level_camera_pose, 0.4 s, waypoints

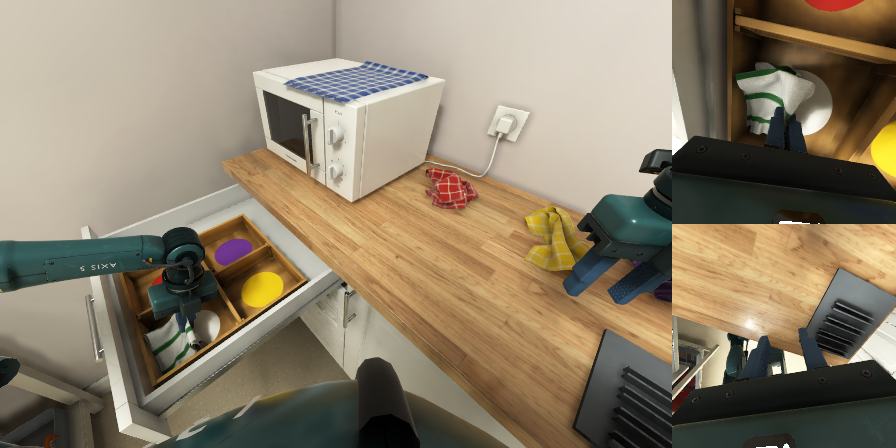R 326 267 176, 1 100 -1, 97 -1 -23, 40. L -329 529 258, -26 94 -22, 70 33 63, 3. Base. Head 8 42. Camera 587, 0 67 74, 100 0 0
R582567294501600499597499477040 L418632315474594478570533563003 B500500500 E500500

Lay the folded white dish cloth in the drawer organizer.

R581567294 L420633317461586467564552557002 E501500
